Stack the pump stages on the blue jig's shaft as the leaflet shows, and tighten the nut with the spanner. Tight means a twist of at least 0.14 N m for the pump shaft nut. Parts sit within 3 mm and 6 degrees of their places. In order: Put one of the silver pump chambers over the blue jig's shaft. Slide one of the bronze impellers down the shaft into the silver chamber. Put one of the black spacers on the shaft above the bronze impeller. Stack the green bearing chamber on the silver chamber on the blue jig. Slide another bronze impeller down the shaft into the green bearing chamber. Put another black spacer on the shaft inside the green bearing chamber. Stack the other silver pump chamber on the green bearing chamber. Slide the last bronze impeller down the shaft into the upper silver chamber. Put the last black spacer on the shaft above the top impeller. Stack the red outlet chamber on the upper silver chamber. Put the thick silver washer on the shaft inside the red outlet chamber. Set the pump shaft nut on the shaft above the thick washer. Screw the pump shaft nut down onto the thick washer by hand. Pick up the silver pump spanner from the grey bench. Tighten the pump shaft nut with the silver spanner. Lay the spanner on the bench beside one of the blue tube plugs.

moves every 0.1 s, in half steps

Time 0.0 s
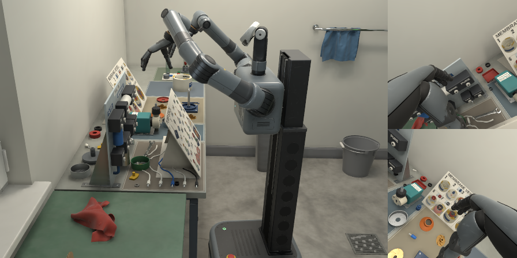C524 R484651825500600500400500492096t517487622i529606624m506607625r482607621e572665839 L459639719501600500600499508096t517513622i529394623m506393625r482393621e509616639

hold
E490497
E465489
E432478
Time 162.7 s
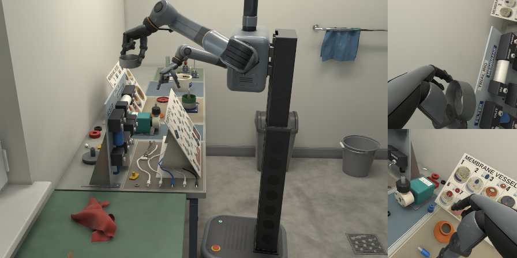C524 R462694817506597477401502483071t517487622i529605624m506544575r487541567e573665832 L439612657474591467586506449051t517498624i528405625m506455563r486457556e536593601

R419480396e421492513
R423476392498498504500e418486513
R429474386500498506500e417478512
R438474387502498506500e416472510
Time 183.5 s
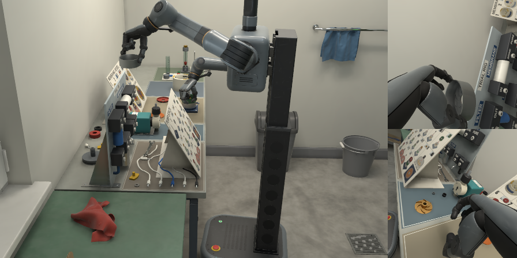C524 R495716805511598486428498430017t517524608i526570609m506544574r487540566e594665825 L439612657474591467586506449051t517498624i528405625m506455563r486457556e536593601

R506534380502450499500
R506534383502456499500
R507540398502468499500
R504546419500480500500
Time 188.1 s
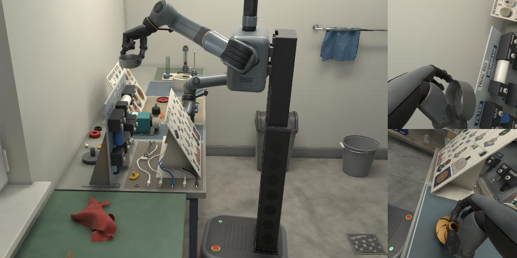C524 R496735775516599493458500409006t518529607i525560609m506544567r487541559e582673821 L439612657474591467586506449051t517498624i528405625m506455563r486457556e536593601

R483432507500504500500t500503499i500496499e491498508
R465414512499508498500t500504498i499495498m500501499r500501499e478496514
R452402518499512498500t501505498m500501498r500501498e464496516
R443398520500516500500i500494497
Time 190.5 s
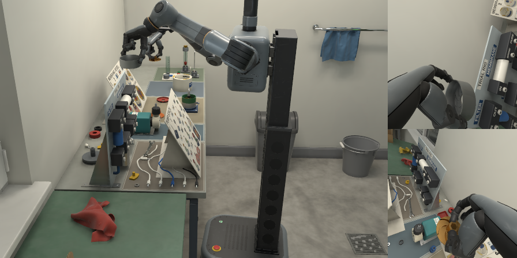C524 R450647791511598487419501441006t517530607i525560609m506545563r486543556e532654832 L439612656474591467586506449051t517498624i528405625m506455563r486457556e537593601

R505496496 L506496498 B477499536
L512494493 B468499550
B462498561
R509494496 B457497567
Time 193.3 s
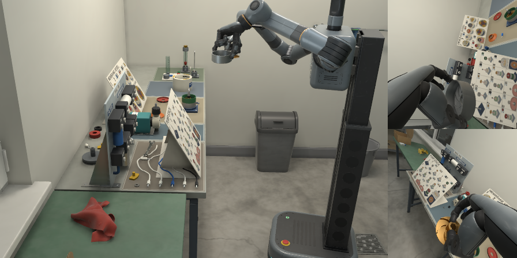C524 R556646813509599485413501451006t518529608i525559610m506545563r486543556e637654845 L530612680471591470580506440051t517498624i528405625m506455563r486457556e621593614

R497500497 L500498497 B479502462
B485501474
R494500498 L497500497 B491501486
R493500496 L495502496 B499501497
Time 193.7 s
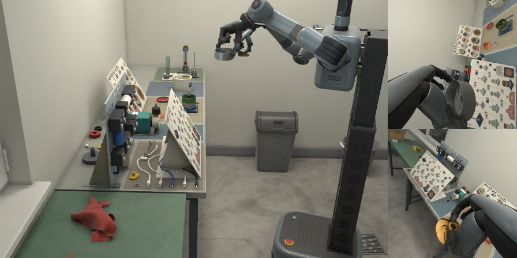C524 R567646819508599485410500457006t518529608i525559610m506545563r486543556e654654845 L533612688468591472576506435051t517498624i528405625m506455563r486457556e618593616

B508501500
L496500499 B519501499
B529501497
B538501494
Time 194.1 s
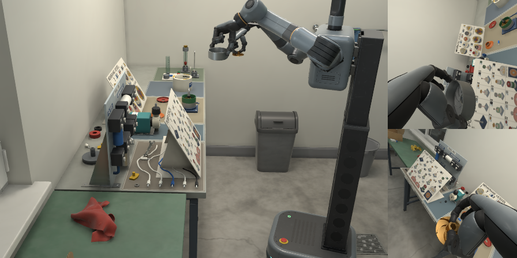C524 R558646820508599485410500456006t518529608i525559610m506545563r486543556e647654847 L524612689468591472576506435051t517498624i528405625m506455563r486457556e612593618

B545500492
B552500491
B559500492
B563500493
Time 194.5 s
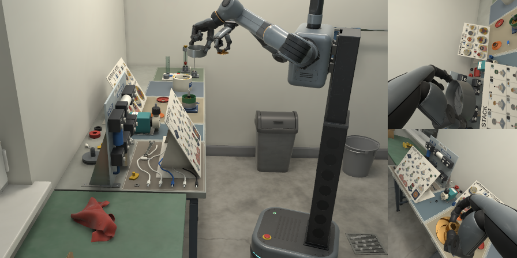C524 R537646831508599485409501458006t518529608i525559610m506545563r486543556e627654855 L501612700468591472575506434051t517498624i528405625m506455563r486457556e589593626

B566500492
B567500492
B567500492
B566499492
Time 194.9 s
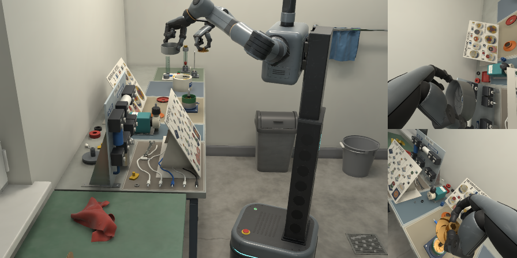C524 R510647843508599485409501460006t518529608i525559610m506545563r486543556e602654865 L472612713468591473574506433051t517498624i528405625m506455563r486457556e560593637

B563499492
B557499494
B551500496
B544500496
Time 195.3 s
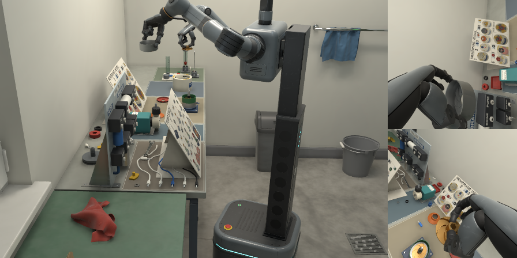C524 R490647852508598484408501461006t518529608i525559610m506545563r486543556e580654875 L450613723468591473573506432051t517498624i528405625m506455563r486457556e534593648

B535500496
B526500497
R508496499 B516500498
hold
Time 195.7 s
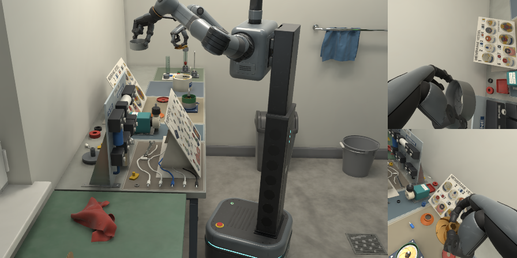C524 R480647858508598484408501462006t518529608i525559610m506545563r486543556e570654879 L438613729467591473572506431051t517498624i528405625m506455563r486457556e522593653

hold
Lt501477499
hold
hold
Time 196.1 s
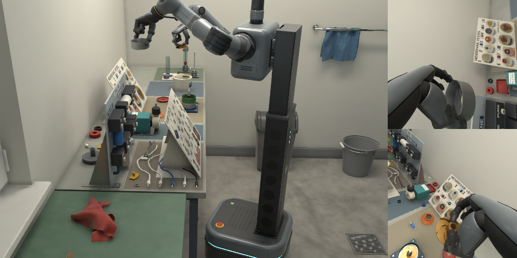C524 R482646858507599485408501462006t518529608i525559610m506545563r486543556e570654879 L440612729467591474572506431051t516498624i528405625m506455563r486457556e522593653

hold
hold
Rt500508497i499492495 Lt503477500
hold
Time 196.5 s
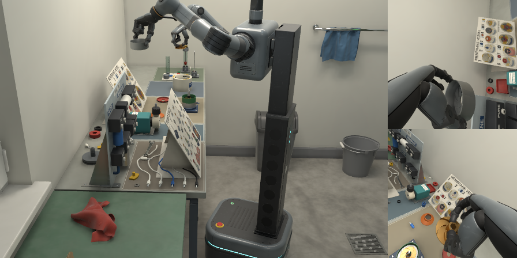C524 R481646858507599484408501462006t518529608i525559610m506545563r486543556e570654879 L440612729467591473572506431051t515498624i528405625m506455563r486457556e522593653

hold
E502500
E518501
E548504
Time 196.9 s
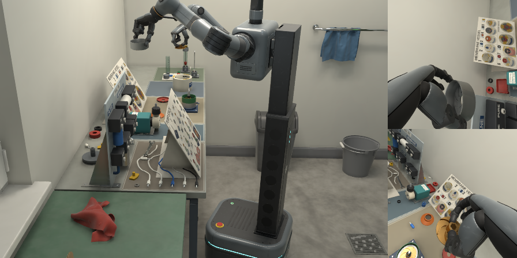C524 R481647858507599484408501462006t517529608i525559610m506545563r486543556e570654879 L440612729467591473572506431051t516498624i528405625m506455563r486457556e522593653

Lt504476499 E580507
E603509
E607509
E592508
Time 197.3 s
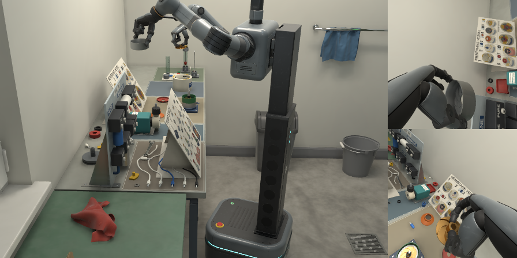C524 R481646857507599485408501462006t517529608i525559610m506545563r486543556e570654879 L440612728467591473572506431051t517497624i528405625m506455563r486457556e522593653

E560505
hold
hold
hold
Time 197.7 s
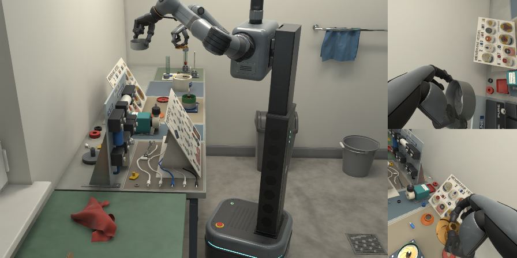C524 R481646858507599484408501462006t517529608i525559610m506545563r486543556e570654879 L440612729467591473572506431051t517497624i528405625m506455563r486457556e522593653

hold
hold
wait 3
Le492510501
hold
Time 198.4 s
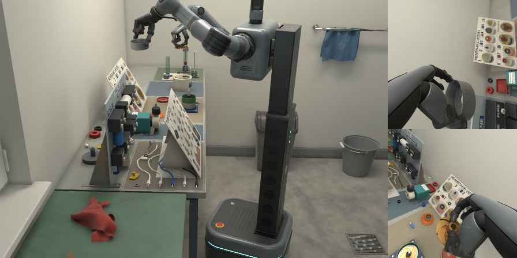C524 R481646858507599484408501462006t517529608i525559610m506545563r486543556e570654879 L440612729467591474572506431051t517497624i528405625m506455563r486457556e521594653

Le491514499
hold
L502496499e489516499
Le489522498
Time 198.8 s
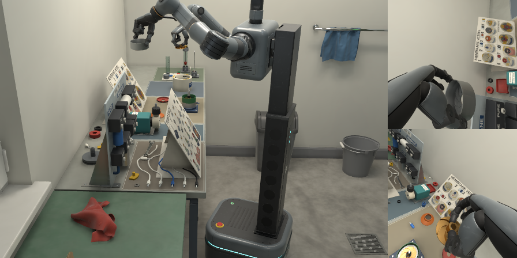C524 R481646858507599484408501462006t517529608i525559610m506545563r486543556e570654879 L440612728467591474572506431051t517497624i528405625m506455563r486457556e520597652

Le485522501
Le484524501
Rt502508497 Le482526502
Le480530503
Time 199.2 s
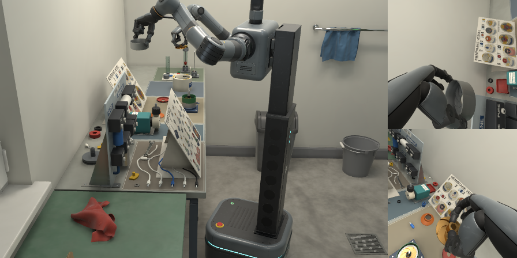C524 R481646858507599485408501462006t517529608i525559610m506545563r486543556e570654879 L440612729467591474572506431051t517497624i528405625m506455563r486457556e516602652

L502498499e475536507
Le473544507
L502498499e467552514
Le465552516
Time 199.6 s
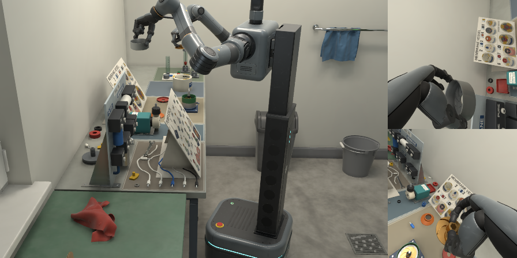C524 R481647857507599485408501462006t517529608i525559610m506545563r486543556e570654879 L440612728467591474572506431051t517497624i528405625m506455563r486457556e510612654

hold
Le491508505
hold
hold
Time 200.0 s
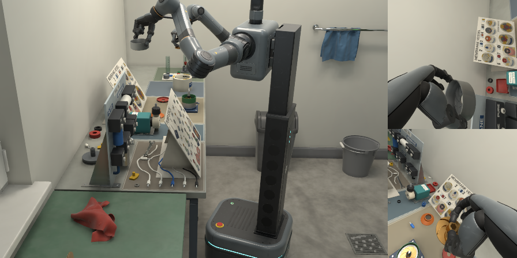C524 R481646858507599484408501462006t517529608i525559610m506545563r486543556e570654879 L440612729467591474572506431051t517497624i528405625m506455563r486457556e507617656

hold
L500504513
L501514527500498500500
L501528552
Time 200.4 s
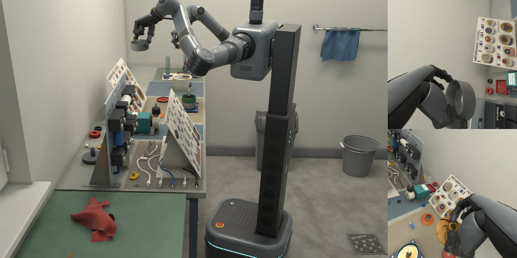C524 R481646857507599485408501462006t517529608i525559610m506545563r486543556e570654879 L440615733468591473573506432051t517497624i528405625m506455563r486457556e507614656

L503544575e476468517
L505554589501500502500e447508537
L502560599501500502500e425544560
L502564605
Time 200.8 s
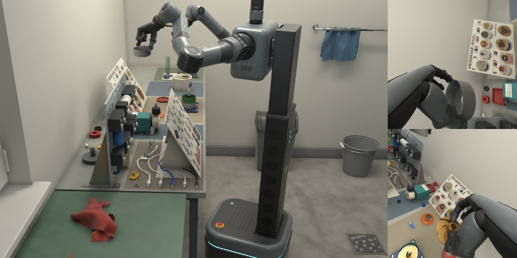C524 R481646857507599485408501462006t517529608i525559610m506545563r486543556e570654879 L440627752467590472573506432051t517497624i528405625m506455563r486457556e496615664

L503564607501500502500
L506564608
L508564607501500502500
L509564607e456528592
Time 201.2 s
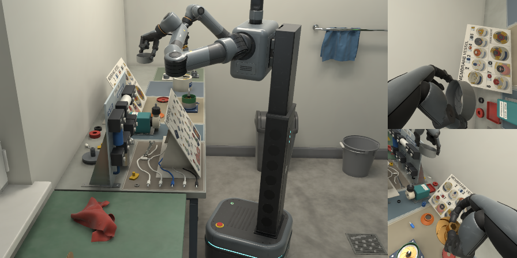C524 R481646858507599485408501462006t517529608i525559610m506545563r486543556e570654879 L441642776466590472573506432051t517497624i528405625m506455563r486457556e482625684

L511566604501500502500e465522588
L525566597
L544568591500500500500
L562566582498498501500
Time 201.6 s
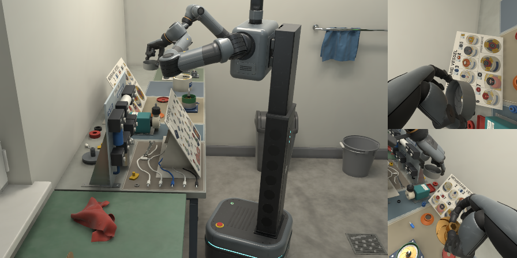C524 R481647858507599485408501462006t517529608i525559610m506545563r486543556e570654879 L448657797466589471574506433051t517497624i528405625m506455563r486457556e476631703

L573566576t501477499
L575566576501500502500
L574566574e510532579
L574564572e516528581
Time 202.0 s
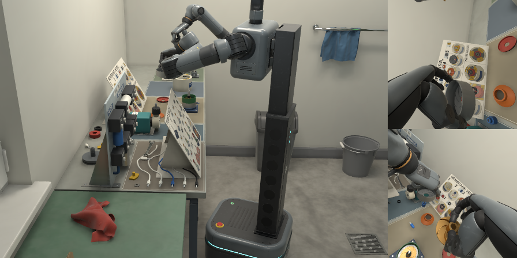C524 R481646858507599485408501462006t517529608i525559610m506545563r486543556e570654879 L462670812465589470574507433051t516497624i528405625m506455563r486457556e477640722

L571562571500500500500e522528581
L568558568t504477499e527526577
L565554564e532524574
L558554556501500502500e533522565
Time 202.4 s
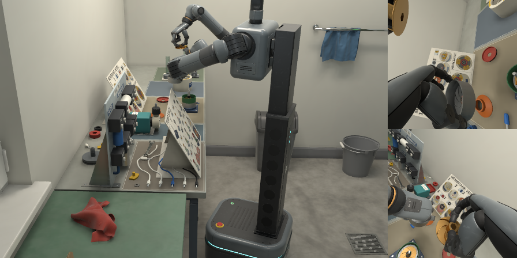C524 R481646858507599485408501462006t517529608i525559610m506545563r486543556e570654879 L476683827465588470574507433051t517497624i528405625m506455563r486457556e482645739

L548552547e532520555
L532542531e524516534
L516532516e514510516
L506518504
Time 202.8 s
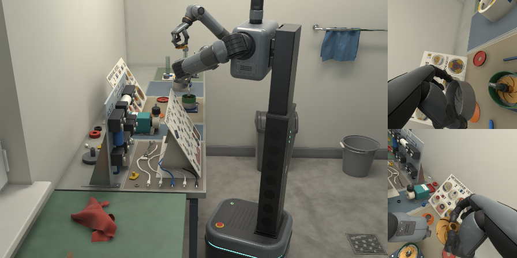C524 R481647858507599484408501462006t517529608i525559610m506545563r486543556e570654879 L484694835464588469574507433051t517497624i528405625m506455563r486457556e488649747

hold
hold
hold
L511500509
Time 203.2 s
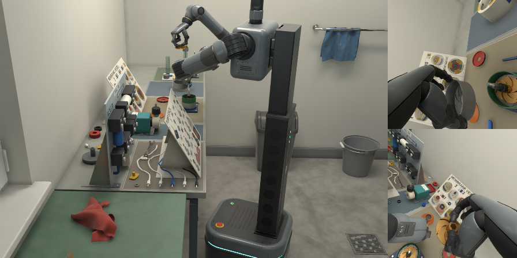C524 R481646858507599484408501462006t517529608i525559610m506545563r486543556e570654879 L484694835464588470574507433051t517497624i528405625m506455563r486457556e488649747

L521502518
L533506529
L543508538497500499500
L543510538
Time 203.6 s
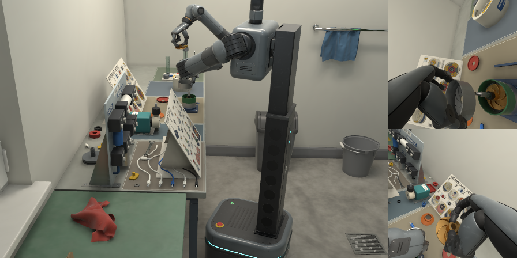C524 R481646858507599485408501462006t517529608i525559610m506545563r486543556e570654879 L490696840465588469574506433051t517497624i528405625m506455563r486457556e493650754

L537510534
L524516519e517496526
L511522507500500500500e505490513
Rt503508497i499491494 L502532499e499488509
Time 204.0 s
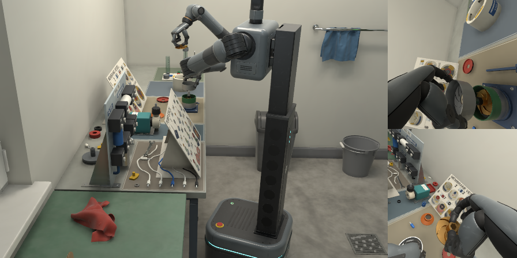C524 R481646858507599484408501462006t517529608i525559610m506545563r486543556e570654879 L496700845464588468574506433051t517497624i528405625m506455563r486457556e497649760

L500538500e497486510
L500540500t501477499e497486510
L502536499e498484511
L502528499e499486511
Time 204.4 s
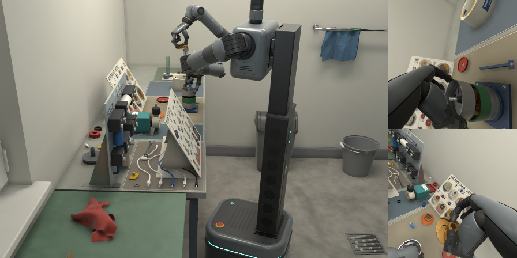C524 R481647858507599484408501462006t519529608i525559609m506545563r486543556e570654879 L496709846464588468574506433051t516497624i528405625m506455563r486457556e496646762

L500518500e501490508
L500514500e501498504
L499512498e501500502
L499506498e501502502
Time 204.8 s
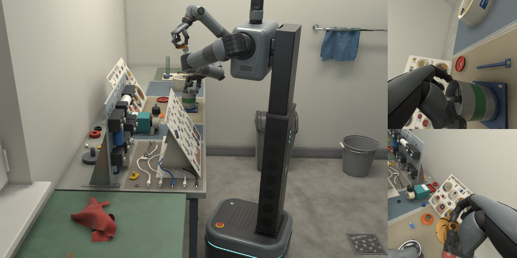C524 R481646858507599484408501462006t519529608i525559609m506545563r486543556e570654879 L496712845464588468574506433051t515498624i528405625m506455563r486457556e496645763

L500502500
Lt504477500
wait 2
L500498500
hold
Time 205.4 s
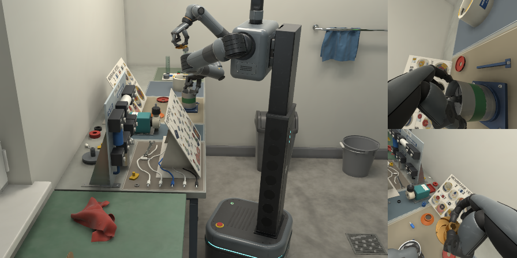C524 R481646858507599484408501462006t519529608i525559609m506545563r486543556e570654879 L496712845465588468574506433051t516498624i528405625m506455563r486457556e496646763

hold
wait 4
Lt505476499
Lt505477500i498521501
L500500500t502489500i499510501
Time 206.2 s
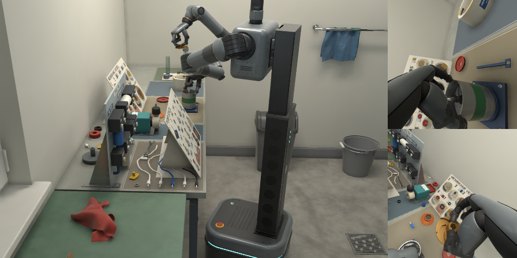C524 R481646858507599484408501462006t519529608i525559609m506545563r486543556e570654879 L496712846465588468574506433051t517498624i528405625m506455563r486457556e496645763

L500502500t499500500i500501500
Lt499501500i500499500
Rt500508497i499492495 Lt499502500i500499500
Lt500502500i500499500
Lt500503500i500498500
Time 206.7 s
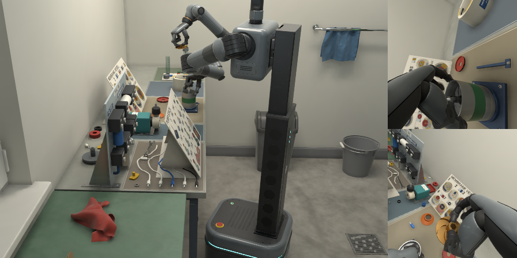C524 R481646858507599484408501462006t518529608i525559609m506545563r486543556e570654879 L496712846465588468574506433055t516500624i528402625m506455563r486457556e496646763

Lt501509499i501493499m500501505r500501504
Lm500502507r500502506
Lt501506499i500497500m500501509r500502507
Lt501503500i500501501r500501505
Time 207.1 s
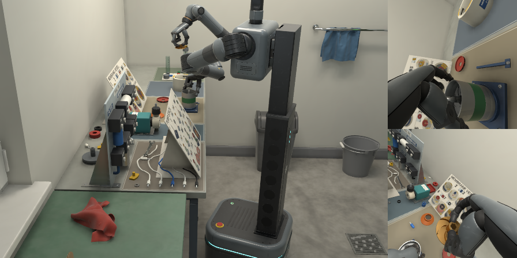C524 R481646858507599484408501462006t517529608i525559609m506545563r486543556e570654879 L496712846465588468574506433066t516509623i529396624m506457570r487459562e496646763

Lm500499504r500501504
Lm500499503r500500503
hold
Lm500500501
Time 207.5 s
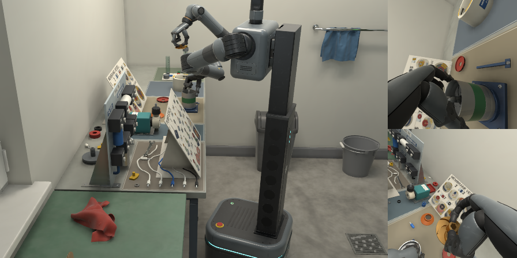C524 R481646858507599484408501462006t517529608i525559609m506545563r486543556e570654879 L496712846464588468574506433067t517510623i529398625m506456575r487460566e496646763

hold
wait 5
Le494472513
Le489446523
Le491434529
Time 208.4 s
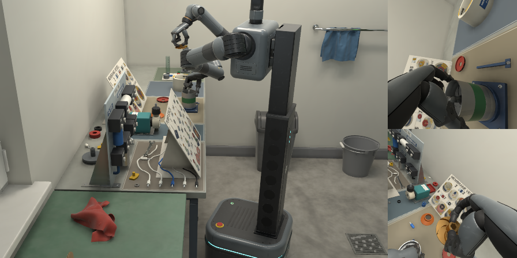C524 R481646858507599484408501462006t517529608i525559609m506545563r486543556e570654879 L496712845464588468574506433067t517510623i529398625m506456575r487460566e495640766

L502498499e497436528
Le503438528
Le511438532
Le514442529
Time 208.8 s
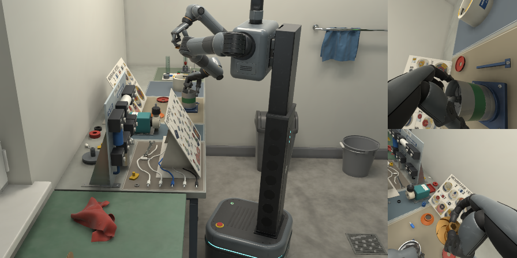C524 R481646858507599484408501462006t517529608i525559609m506545563r486543556e570654879 L496713845464588468574506433067t517510623i529398625m506456575r487460566e496626772

hold
hold
hold
hold
